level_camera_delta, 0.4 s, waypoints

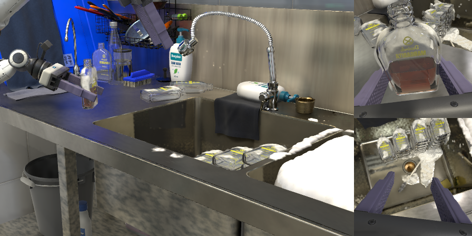R -39 154 1248, 44 88 17, 36 0 -93, 70. L -258 354 1530, 91 40 -8, -9 0 -100, 80. Camera 646, 0 27 96, 100 0 0

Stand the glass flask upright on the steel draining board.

R500500500 L500501500500500501540
